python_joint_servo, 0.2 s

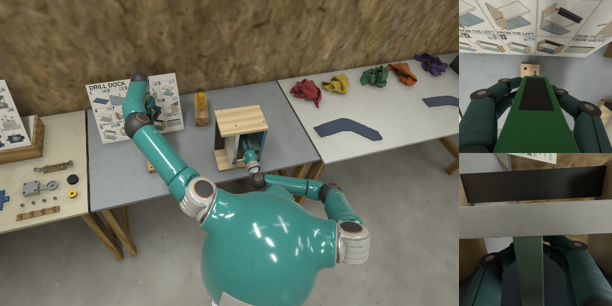R joints 62 12 -83 91 141 62 -82, 492 187 148, 85 52 -1, 0 1 100, 9, tips 0 -15 145, 12 11 146, -12 11 146. L joints 87 83 -103 48 -61 78 -80, 452 638 168, 0 -1 -100, 53 -85 1, 35, tips 0 25 145, 12 -26 146, -12 -26 146. Torso joints 489. Base. Camera -379 83 1235, 58 10 -81, 27 -96 7
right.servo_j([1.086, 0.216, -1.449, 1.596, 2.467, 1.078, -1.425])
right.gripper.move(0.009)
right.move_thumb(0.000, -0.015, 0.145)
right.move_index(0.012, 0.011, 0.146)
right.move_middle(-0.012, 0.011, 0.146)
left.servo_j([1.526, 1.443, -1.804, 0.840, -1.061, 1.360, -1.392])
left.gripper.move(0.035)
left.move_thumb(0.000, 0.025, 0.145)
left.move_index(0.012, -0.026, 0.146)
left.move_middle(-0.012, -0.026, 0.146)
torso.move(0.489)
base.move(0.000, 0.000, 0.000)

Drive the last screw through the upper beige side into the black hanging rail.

right.servo_j([1.086, 0.216, -1.450, 1.596, 2.468, 1.075, -1.426])
right.gripper.move(0.000)
right.move_thumb(0.000, 0.025, 0.118)
right.move_index(0.012, -0.023, 0.123)
right.move_middle(-0.012, -0.021, 0.126)
left.servo_j([1.524, 1.443, -1.804, 0.840, -1.060, 1.359, -1.394])
left.gripper.move(0.020)
left.move_thumb(0.000, -0.018, 0.118)
left.move_index(0.012, 0.010, 0.130)
left.move_middle(-0.012, 0.010, 0.130)
